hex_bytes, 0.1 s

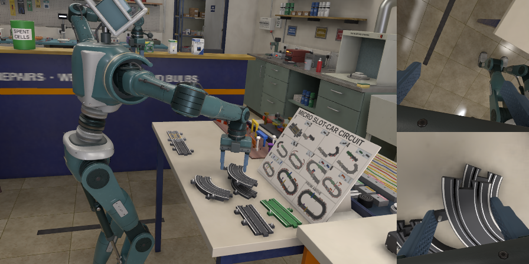R 165 535 1176, 0 100 0, 99 0 -14, 73. L -318 261 1908, 0 100 0, 50 0 -86, 110. Base. Camera 581, 2 33 95, 100 -6 0

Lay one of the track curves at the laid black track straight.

8C37297F47FC7FF71A715800800800800800800000800800800
